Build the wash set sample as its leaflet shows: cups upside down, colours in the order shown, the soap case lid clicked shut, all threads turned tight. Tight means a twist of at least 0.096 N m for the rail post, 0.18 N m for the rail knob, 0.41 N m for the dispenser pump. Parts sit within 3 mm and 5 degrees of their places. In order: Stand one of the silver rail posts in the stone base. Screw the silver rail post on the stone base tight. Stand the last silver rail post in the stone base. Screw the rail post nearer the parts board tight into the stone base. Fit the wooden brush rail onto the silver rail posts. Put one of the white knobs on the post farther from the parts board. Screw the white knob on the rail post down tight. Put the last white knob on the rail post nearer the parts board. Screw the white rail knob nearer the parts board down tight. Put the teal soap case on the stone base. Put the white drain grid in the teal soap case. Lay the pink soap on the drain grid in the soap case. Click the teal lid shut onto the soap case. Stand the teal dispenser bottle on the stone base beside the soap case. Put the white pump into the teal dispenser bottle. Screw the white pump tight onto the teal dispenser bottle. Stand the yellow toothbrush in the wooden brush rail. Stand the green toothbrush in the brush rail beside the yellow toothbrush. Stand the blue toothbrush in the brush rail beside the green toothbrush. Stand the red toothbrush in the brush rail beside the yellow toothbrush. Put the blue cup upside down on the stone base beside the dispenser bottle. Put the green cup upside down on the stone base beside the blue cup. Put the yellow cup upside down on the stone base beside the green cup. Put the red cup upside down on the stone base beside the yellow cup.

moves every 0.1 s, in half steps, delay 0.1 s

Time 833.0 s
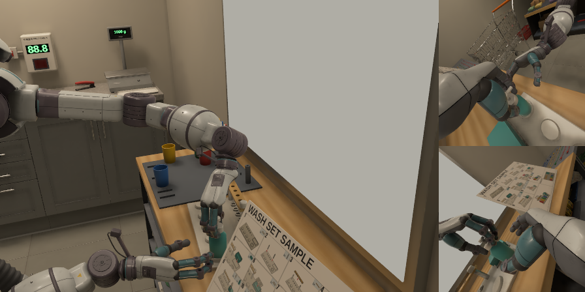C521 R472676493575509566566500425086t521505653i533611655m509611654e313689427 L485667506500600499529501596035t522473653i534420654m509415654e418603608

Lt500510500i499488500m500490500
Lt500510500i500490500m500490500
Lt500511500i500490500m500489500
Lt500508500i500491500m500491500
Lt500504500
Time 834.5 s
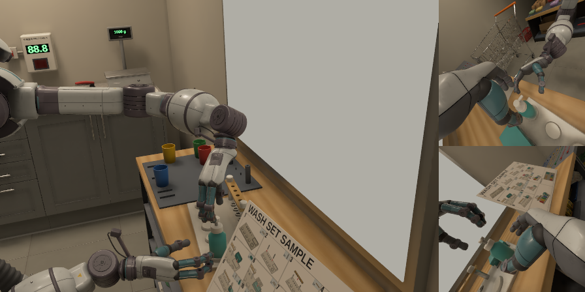C521 R472676493575509566566500425086t521505653i533611655m509611654e313689427 L485649507501600499529501596078t521491653i533393654m509393654e419595610

R499480497496498500500 L495484556499496493500
R499454493490494497500 L493498580498496490500e474500586
R498428490484490496500e542448409 L489508596498496490500e467502600
R498410487480488496500e556426387 L487508604498496487500e458504604
R495396484477486497500e563406377 L488510607498496487500e452506603
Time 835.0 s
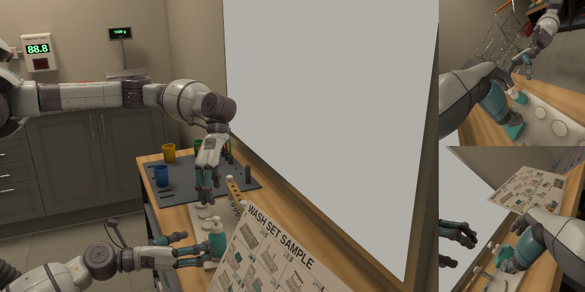C521 R471665492572513568569492428086t521505653i533611655m509611654e318683416 L483646526509600499525499597078t521491653i533393654m509393654e414592628

R493390483475484496500e564388376 L488508607498496487500e448506597
R493390483472482494500e564370380 L488510607498496487500e444508592
R494396486472482494500e551376400 L488508607499496486500e441506589
R493416487476484494500e532402431 L488508607500496487500e437506584
R493438492480488496500e523418449 L488510607499494488500e435508579
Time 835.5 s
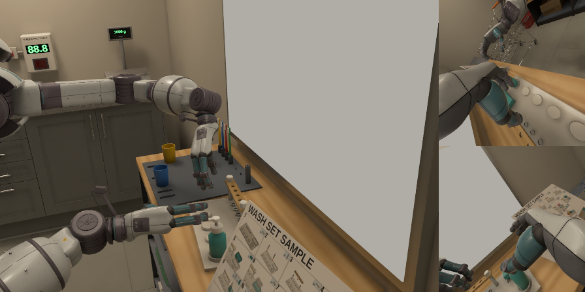C521 R469637487562528573578473444086t521505653i533611655m509611654e334653385 L480648555523597498521497598078t521491653i533393654m509393654e399593655

R495456493484490496500e517428459 L488510607498494487500e431508574
R497464494486492497500e514430465 L486510606499496486500e428508571
R493462492484490496500e514412460 L486510606500496487500e428510566
R491450491478486495500e514386453 L488508607498496487500e429508562
R489450487473484495500e508376455 L487510604498496487500e427508556
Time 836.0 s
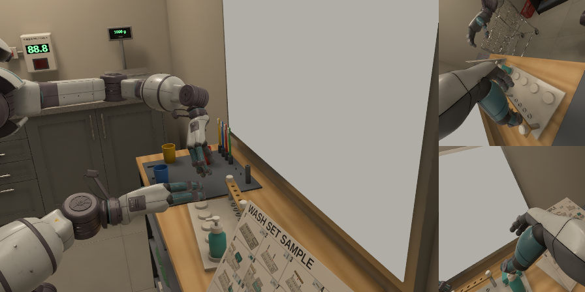C521 R467625485556538574582462457086t521505653i533611655m509611654e339631373 L477651584536593498516496599078t521491653i533393654m509393654e380596676

R487450486472482494500e498390465 L489508601500496487500e429506548
R486456488472482494500e490418476 L490508592499496488500e435506540
R488462489473484495500e487442486 L492508579498496490500e443504535
R490474490478488495500 L493506560499496493500
R491482491484490496500 L497504539500498496500
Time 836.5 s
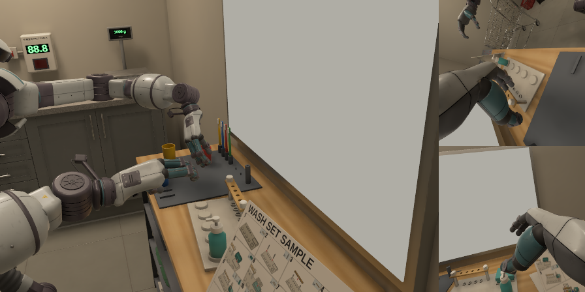C521 R463614482547554570584449482086t521505653i533611655m509611654e338605364 L474653609546589498512496599078t521491653i533393654m509393654e361598688

R492484489483490498500 L500502518
R490484485477488497500
R487484482473484495500 L500500500
R486484479473482495500e480486496
R484486478472482494500
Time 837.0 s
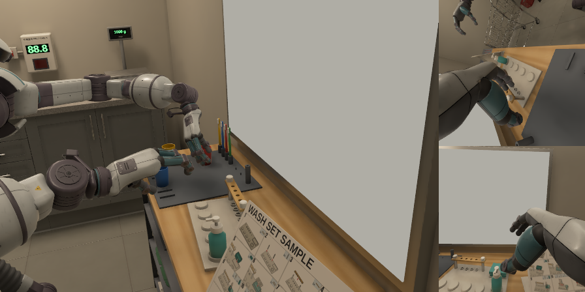C521 R459610478542566563583444503086t521505653i533611655m509611654e334597363 L474653612547588498511496599078t521491653i533393654m509393654e357598690

R482486474468482492500
R482490474467480494500
R483492473467480494500
R483494473467480494500
R483494473467480494500
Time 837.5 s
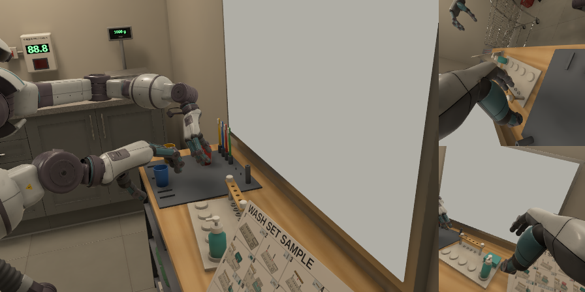C521 R454607470537580548576444534086t521505653i533611655m509611654e328593362 L474653612547588498511496599078t521491653i533393654m509393654e357598690

R484494475471480496500
R485496476473482495500
R488498480480488496500
R491500486485492499500
hold
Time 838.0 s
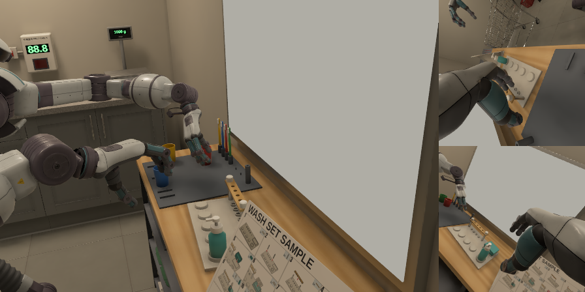C521 R450607463536588533566452557086t521505653i533611655m509611654e326594362 L474653612547588498511496599078t521491653i533393654m509393654e357598690

R501500498497498501500
hold
R500500500
hold
Lt500502501i499498501m499503499
Lt500508501i496491501m498524490
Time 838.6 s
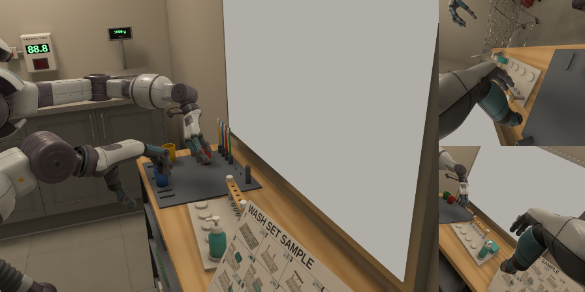C521 R450607463535588531566453559086t521505653i533611655m509611654e327593362 L474653612547588498511496599078t521491653i533393654m509393654e357598690

Lt500515500i492484500m498544469
Lt500518498i492483498m500544452
Lt500514498i492488497m501526453
Li497494498m501509476
Li498498499m501503491
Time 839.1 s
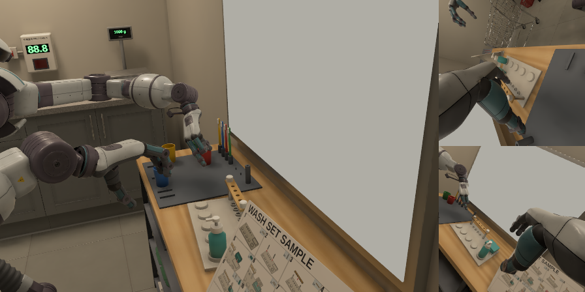C521 R450607463535588531566453559086t521505653i533611655m509611654e327593362 L474653612547588498511496599084t521513652i523372653m508445600e357598690

Lm500500495
hold
hold
hold
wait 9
L499500520499498497500t500499500i499507502
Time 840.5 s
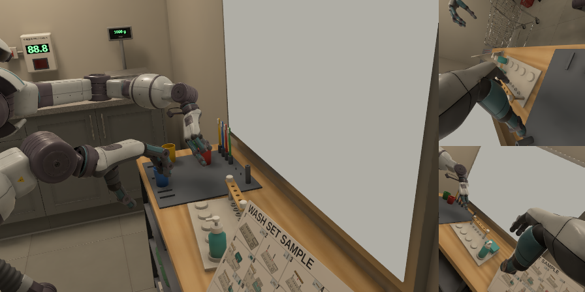C521 R450607463535588531566453559086t521505653i533611655m509611654e327593362 L474653612547588498511496599085t521514652i522371653m508445593e357598690

L497502544501498494500t500496501i499512502
L494504571500498491500t500493501i500514501
L493504589498496487500t500491501i500512500e443498526
L493504603498494487500t500490500i500510500
L492504609499496486500t500489500i500510500
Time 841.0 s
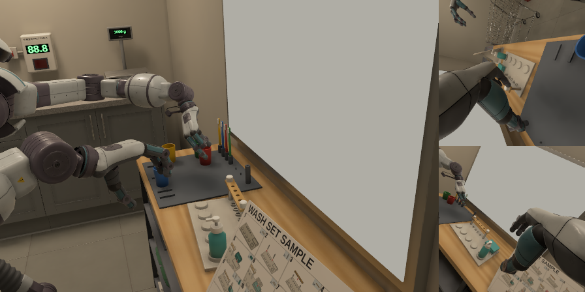C521 R450607463535588531566453559086t521505653i533611655m509611654e327594362 L473653629554584499508496600068t521505653i521388654m508445593e349598694

L491504611499496486500t500489500i500510500
L493504612499494486500t500489500i500511500e440502518
L492504609499494486500t500489500i500511500e449496516
L491506611500494484500t500489500i501511500e452498513
L493504612500494484500t500489500i501511500e456502510
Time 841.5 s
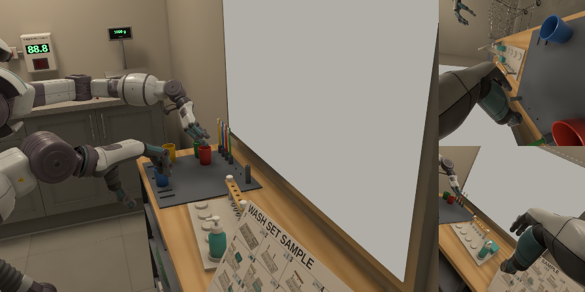C521 R450607463535588531566453559086t521505653i533611655m509611654e327594362 L471654659565576500503497600042t521488653i521405654m508445593e333599700

L494504610499496486500t500490500i501511500e462504507
L492506609499496486500t500490500i501509500e472506506
L494506610499494486500t500490500i500504500e473504504
L493506612500494484500t500490500i500503500e480506503
L492506609499494486500t500499500i500503500e488510501
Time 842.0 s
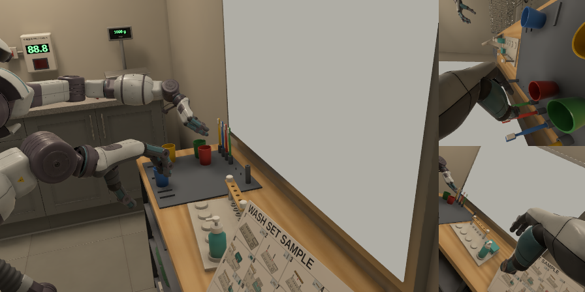C521 R450607463535588531566453559086t521505653i533611655m509611654e327594362 L470655690575566502498498600020t521472653i523418655m508445593e324600702

L493504598499494486500t501489498i502515497m500500497e496512500
L496504584499494488500t500499500i500500501m500500499e496508498
L496506563500496491500t500499500i500497500
L498502542501498494500t499500501i499493501m500500502
L499502520m500500501
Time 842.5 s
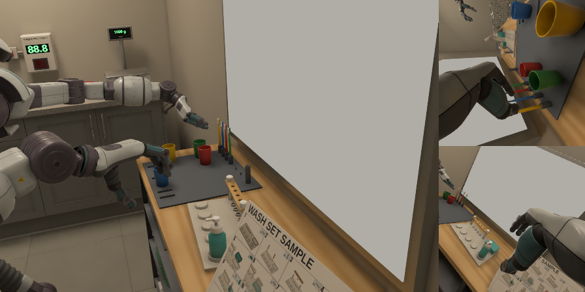C521 R450607463535588531566453559086t521505653i533611655m509611654e327594362 L469655713581558504495500600013t522467653i524421654m508445592e323603701

L499500506
L500500500500498500500
hold
L500500500
hold
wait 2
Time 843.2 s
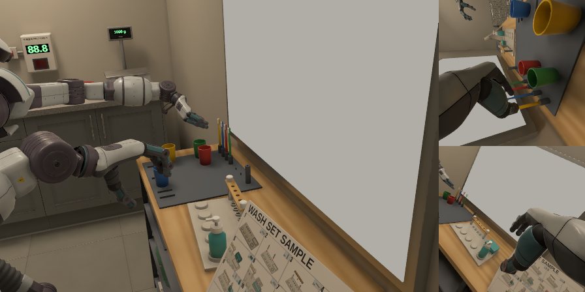C521 R450607463535588531566453559086t521505653i533611655m509611654e327594362 L469655714582557505494500600012t521465653i523420654m508445593e323603701

L512508502
L529518504e536530488
L543528505500502500500e552542480
L547534505
L544530503
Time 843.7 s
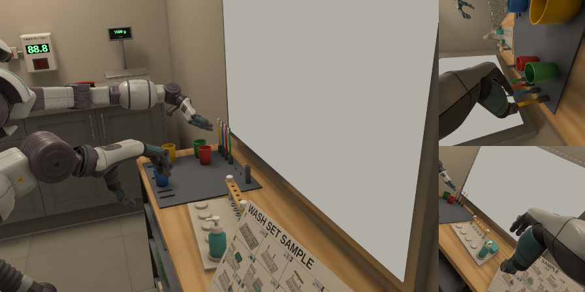C521 R450607463535588531566453559086t521505653i533611655m509611654e327594362 L475660715582557504495500600012t521465653i523420654m508445593e330609699

L536524501
L527518501
L522514501
L513510500
hold
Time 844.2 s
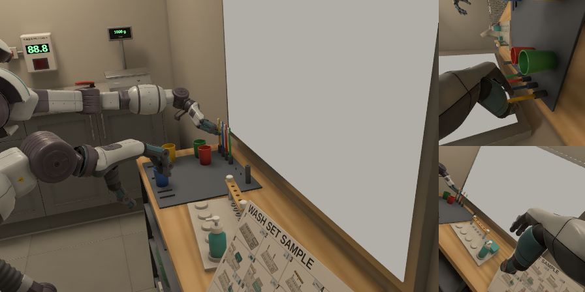C521 R450607463535588531566453559086t521505653i533611655m509611654e327594362 L484665716582557504495500600012t521465653i523420654m508445593e342614694

hold
hold
Lt500497500
L500500500t500494500i500503501
hold
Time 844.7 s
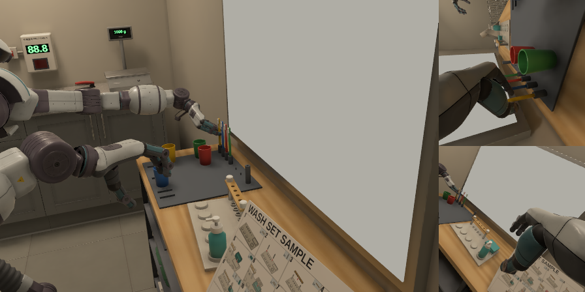C521 R450607463535588531566453559086t521505653i533611655m509611654e327594362 L484665716582557505494500600010t521463653i523420655m508445593e342614694

Lt500495500i500505500
Lt500495500i501507500
Lt500495500i501507500
Lt500495500i501506500
Lt500497499i500504499
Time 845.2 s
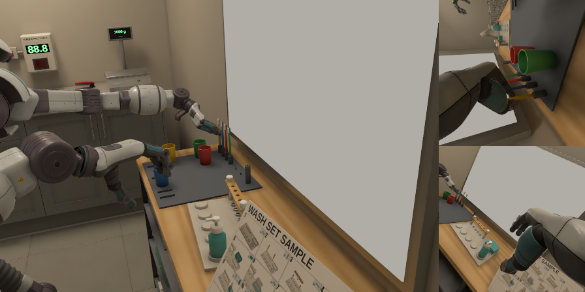C521 R450607463535588531566453559086t521505653i533611655m509611654e327594362 L484665716582557505494500600000t521456654i524427656m508445593e342614694

Lt501491497i502510497m500500497
Lt502485495i503516494m500501496
L500498500t502483494i503517493m500500496
L500490500t502482494i503518493m500500496
L500478500m500500496
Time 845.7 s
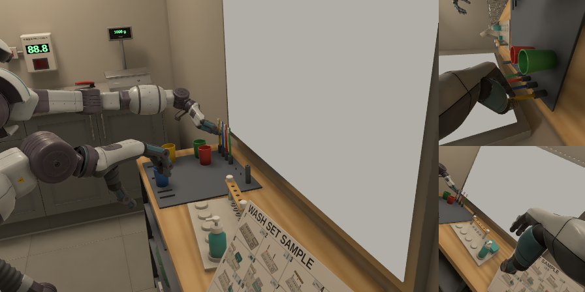C521 R450607463535588531566453559086t521505653i533611655m509611654e327594362 L484665716582557505494500600000t522454653i524429655m508446589e342614694

L499464502m500500496
L499450502m500500496
L500428500e492464511
L500410500i502517494m500500496
L500396500
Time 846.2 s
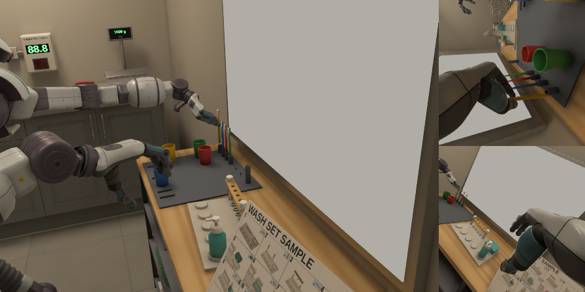C521 R450607463535588531566453559086t521505653i533611655m509611654e327594362 L484651716582557505494500600000t521454653i525429655m509446583e340609696

L500394500
L500392500m500499498e501458507
L499396497e501456507
L500406487
L504424468
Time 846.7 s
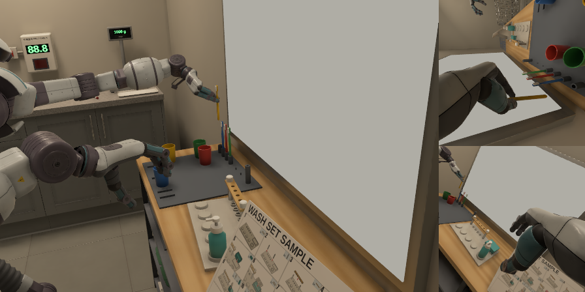C521 R450607463535588531566453559086t521505653i533611655m509611654e327593362 L484623715582557505494499600000t520454653i524429655m509444579e339598698

L507452440498502499500
L509478414
L511494399497504501500e482498504
L510498396
L511498395498504499500
